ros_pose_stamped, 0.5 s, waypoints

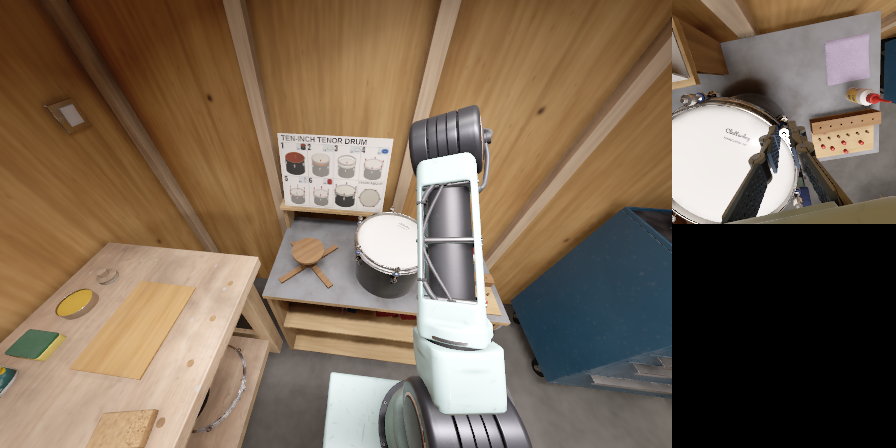R 613 -129 240, 0 0 -100, 8 -100 0, 15. Base. Camera 0 144 809, 70 7 -71, 11 -99 0
pose: {position: {x: 0.6126, y: -0.1291, z: 0.2398}, orientation: {x: 0.999, y: 0.038, z: -0.002, w: 0.002}}
gripper: {position: 0.0147}
base: {forward: 0.0000, left: 0.0000, turn_left: 0.000}

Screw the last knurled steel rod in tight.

pose: {position: {x: 0.6124, y: -0.1291, z: 0.2388}, orientation: {x: 0.999, y: 0.040, z: 0.000, w: 0.002}}
gripper: {position: 0.0299}
